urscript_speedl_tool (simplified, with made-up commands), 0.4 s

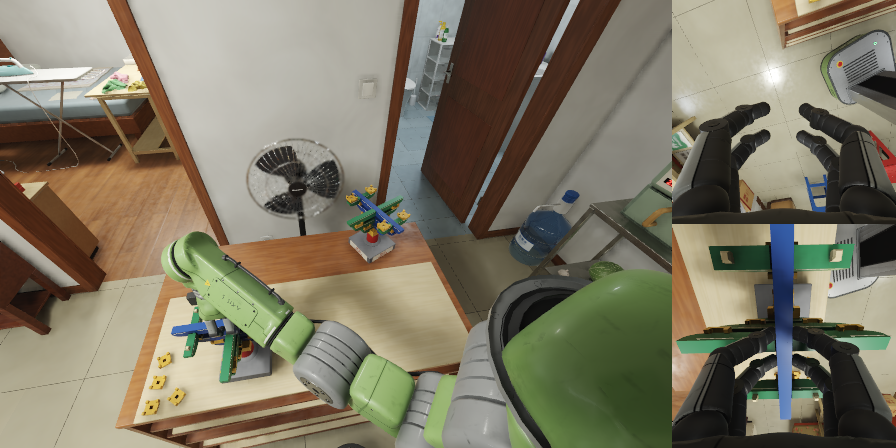R -261 637 302, 0 100 -1, 17 -1 -99, 12, tips 18 -14 146, 18 15 146, -18 14 146, -18 -14 146. L -575 641 -25, 0 100 0, 99 0 -14, 31, tips 18 24 146, 18 -23 146, -18 -24 147, -18 24 146. Base. Head -25 45. Camera 1686, 0 70 71, 100 0 0

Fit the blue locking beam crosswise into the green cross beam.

right: speedl(in_tool([-0.001, 0.001, 0.024, 0.00, 0.00, 0.01]), a=5)
right: rq_move(254)
right: set_thumb([0.000, 0.000, 0.000])
right: set_index([0.000, 0.000, 0.000])
right: set_middle([0.000, 0.000, 0.000])
right: set_ring([0.000, 0.000, 0.000])
left: speedl(in_tool([0.000, 0.000, 0.000, 0.00, 0.00, 0.00]), a=5)
left: rq_move(191)
left: set_thumb([0.000, 0.000, 0.000])
left: set_index([0.000, 0.000, 0.000])
left: set_middle([0.000, 0.000, 0.000])
left: set_ring([0.000, 0.000, 0.000])
set_base([0.000, 0.000, 0.000])
set_head([0.00, 0.00])
